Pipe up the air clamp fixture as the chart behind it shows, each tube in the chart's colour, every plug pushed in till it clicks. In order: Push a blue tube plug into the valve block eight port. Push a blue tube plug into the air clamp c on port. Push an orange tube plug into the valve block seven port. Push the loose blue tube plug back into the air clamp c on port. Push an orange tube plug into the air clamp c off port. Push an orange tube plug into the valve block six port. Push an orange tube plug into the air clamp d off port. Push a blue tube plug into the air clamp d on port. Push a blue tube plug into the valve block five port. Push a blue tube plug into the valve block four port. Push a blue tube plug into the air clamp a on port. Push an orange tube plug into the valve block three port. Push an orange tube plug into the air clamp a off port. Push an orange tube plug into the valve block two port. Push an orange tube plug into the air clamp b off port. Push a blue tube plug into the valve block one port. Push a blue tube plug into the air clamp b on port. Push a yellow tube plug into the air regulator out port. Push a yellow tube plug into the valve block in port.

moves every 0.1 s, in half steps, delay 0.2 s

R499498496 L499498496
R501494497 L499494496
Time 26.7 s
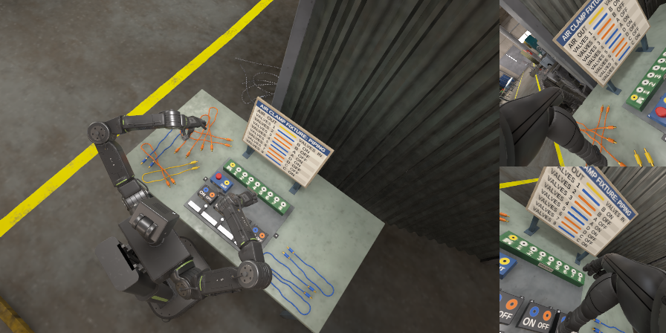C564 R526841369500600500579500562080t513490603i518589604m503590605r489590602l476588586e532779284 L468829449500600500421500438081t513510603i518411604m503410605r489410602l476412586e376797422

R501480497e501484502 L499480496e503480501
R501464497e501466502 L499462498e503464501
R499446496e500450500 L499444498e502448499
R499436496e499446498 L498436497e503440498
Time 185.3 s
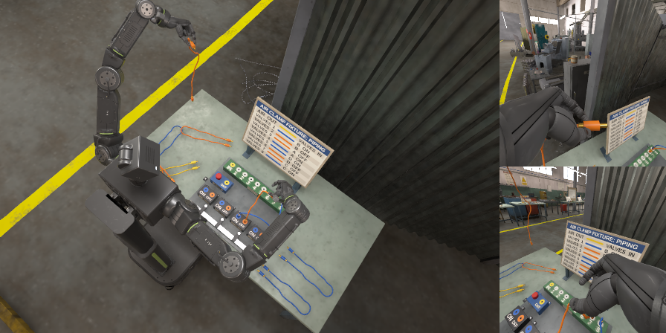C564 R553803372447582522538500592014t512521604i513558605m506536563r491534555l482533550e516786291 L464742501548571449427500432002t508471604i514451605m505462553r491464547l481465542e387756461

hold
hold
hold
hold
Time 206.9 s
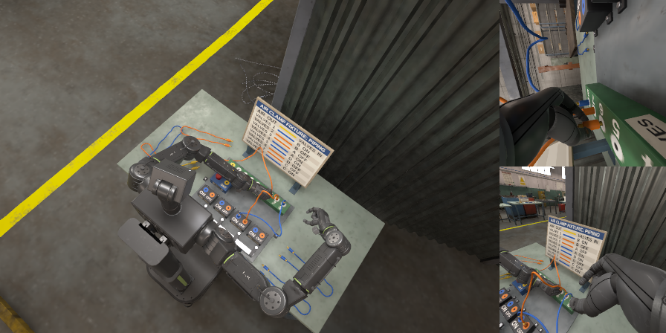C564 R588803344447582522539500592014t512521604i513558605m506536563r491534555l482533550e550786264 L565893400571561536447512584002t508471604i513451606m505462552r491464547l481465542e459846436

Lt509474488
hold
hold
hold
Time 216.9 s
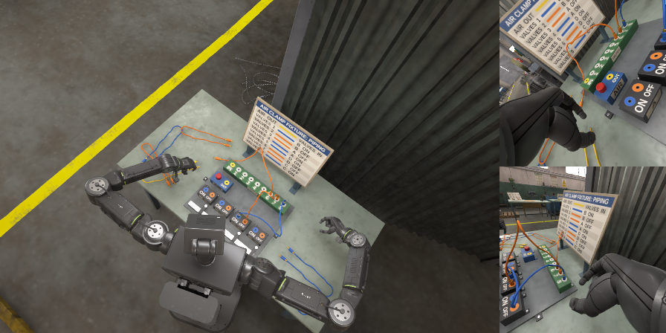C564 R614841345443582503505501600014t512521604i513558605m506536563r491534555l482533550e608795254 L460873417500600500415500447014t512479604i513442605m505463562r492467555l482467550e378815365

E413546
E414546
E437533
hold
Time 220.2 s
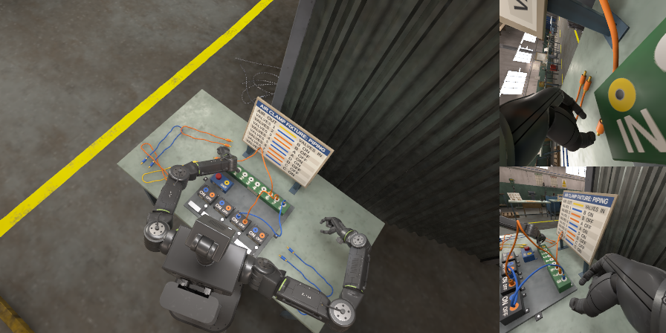C564 R615841344443582503505500600014t512521604i513558605m506536563r491534555l482533550e608795254 L496904456448584512477500403014t512479604i513442605m505463562r492467555l482467550e451838393

L496524497
hold
hold
hold
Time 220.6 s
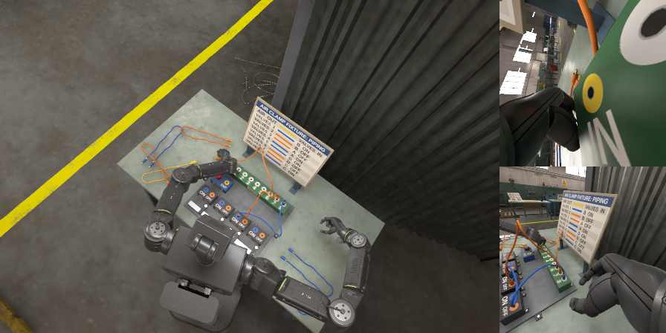C564 R615841344443582503505500600014t512521604i513558605m506536563r491534555l482533550e608795254 L496910456448584512477500403014t512479604i513442605m505463562r492467555l482467550e454842391

hold
L499502498
L499504498t501499500i500502500
L497504499t501496500i500504500
Li500504500
Li500504500
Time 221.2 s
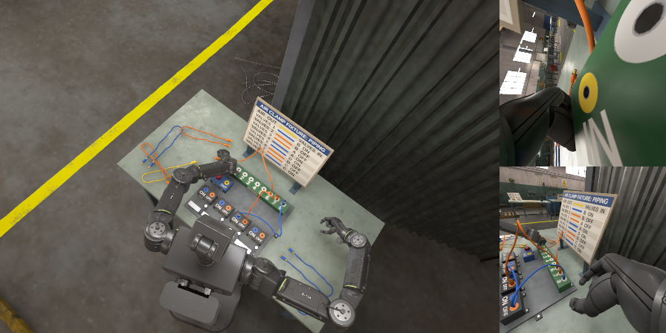C564 R615841344443582503505500600014t512521604i513558605m506536563r491534555l482533550e608795254 L496911456448584513477500403014t512479604i513442605m505463562r492467555l482467550e454842391

Lt500497500i500504500
Li501504500
Lt500497500i501505500
Lt500497500i501505500
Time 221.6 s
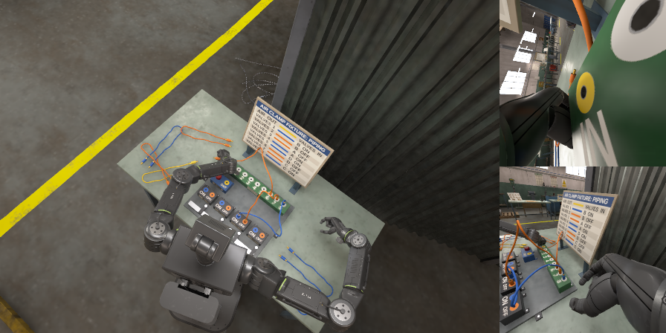C564 R615841344443582503505500600014t512521604i513558605m506536563r491534555l482533550e608795254 L496911456448584513477500403007t513475604i513447605m505463562r492467555l482467550e454842391

Lt500496499i500505498
Lt501487496i502513495m500500498r499499498l500500498
Lt502479491i503520490m500500497r500500497l501500498
Lt502477490i504521489
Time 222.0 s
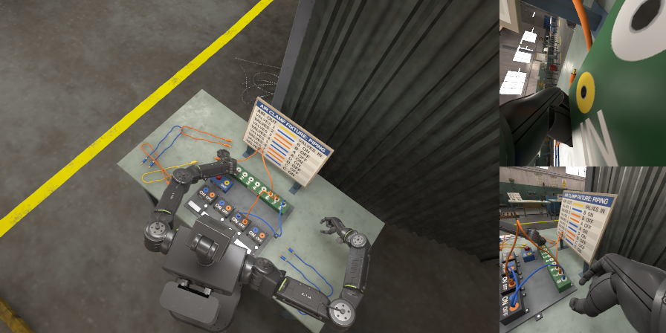C564 R615841344443582503505500600014t512521604i513558605m506536563r491534555l482533550e608795254 L496911456448584513477500403005t513474604i513450606m505463563r492467555l482467550e454842391

Lt502477490i503523489m500500497r500500498l501500498
Lt503477490i502523488r500500498
Lt504477490i503524488m500500497r500500498l500500498
L498494496t505477490i505525488r500500498l500500498
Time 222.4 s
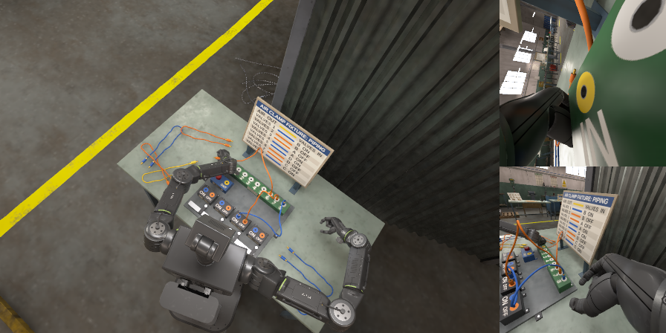C564 R615841344443582503505500600014t512521604i513558605m506536563r491534555l482533550e608795254 L496911456448584513477500403001t512471603i515451605m505463559r492467553l483467548e454842391

L498492496t505476489i505525487m500500497r500500498
L497492499r500500498l500500498
Lm500500498r500499498
hold
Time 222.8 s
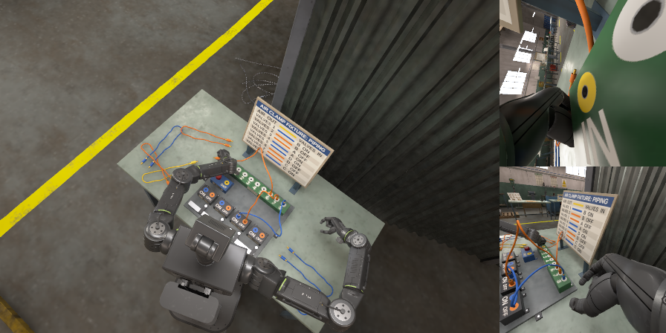C564 R615841344443582503505500600014t512521604i513558605m506536563r491534555l482533550e608795254 L496911456448584513477500403002t513471604i513452605m505463556r492467550l482467546e454842391

Lm500500498l500499499
hold
L498498496m500499499r499499499
hold
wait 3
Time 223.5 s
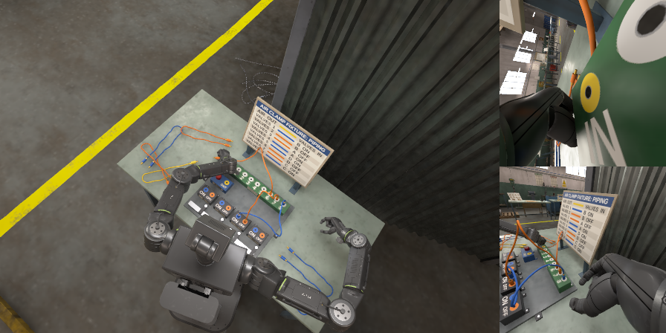C564 R615841344443582503505500600014t512521604i513558605m506536563r491534555l482533550e608795254 L496910456448584513477500403002t513471604i513451605m505462553r491465548l482466543e454842391

L497480499
L497458499e490474512
L497428499
L497406499e476440523
L497392499e478420527
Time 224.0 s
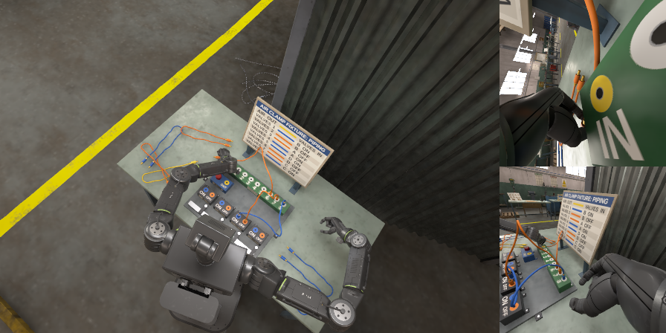C564 R615841344443582503505500600014t512521604i513558605m506536563r491534555l482533550e608795254 L496907456448584513477500403002t513471604i513451605m505462553r491465548l482466543e453841392

L496388497e485404528
L496396497e493400521
L495410498e501406515
L496428497e504424509
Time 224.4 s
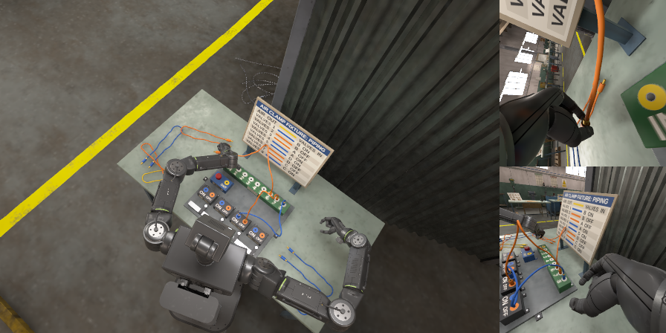C564 R615841344443582503505500600014t512521604i513558605m506536563r491534555l482533550e608795254 L496890456448584513476501403002t513471604i513452605m505462553r491465548l482466543e448829396

L496446497497498499500e506436504
L497466499
hold
hold
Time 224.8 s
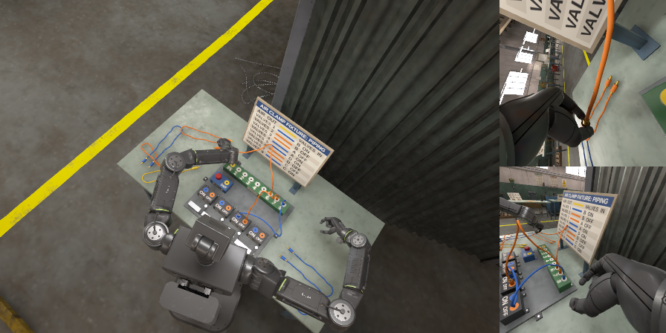C564 R615841344443582503505500600014t512521604i513558605m506536563r491534555l482533550e608795254 L496879455448585513477500403002t513471604i513452605m505462553r491465548l482466543e448815398

hold
hold
L496514497e509502500
L496534497e517504498
L497560499e525520496
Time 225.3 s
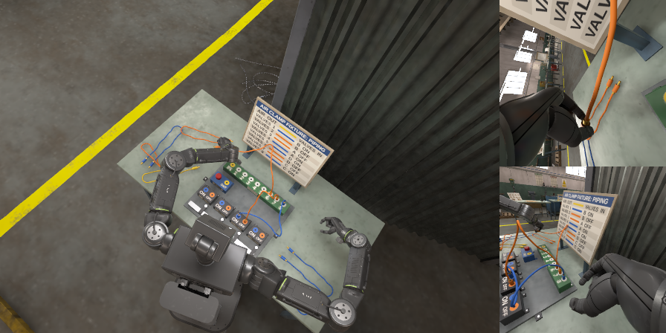C564 R615841344443582503505500600014t512521604i513558605m506536563r491534555l482533550e608794254 L496877456448585512477500403002t513471604i513452605m505462553r491465548l482466543e448812398

L497580499
L497594499
L496598497
L496592497
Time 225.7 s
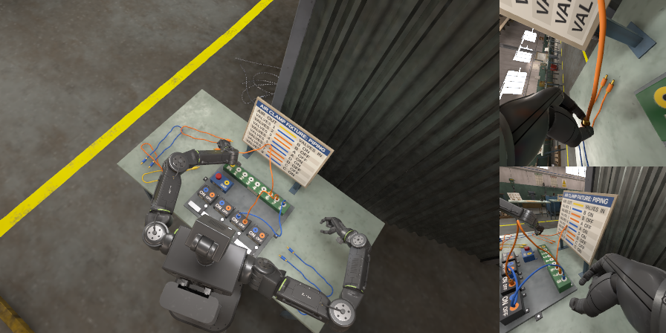C564 R615841344443582503505500600014t512521604i513558605m506536563r491534555l482533550e608795254 L496886456448585512477500403002t513471604i513452605m505462553r491465548l482466543e451815398

L496584497503500501500
L496570497
L496558497
L497544499
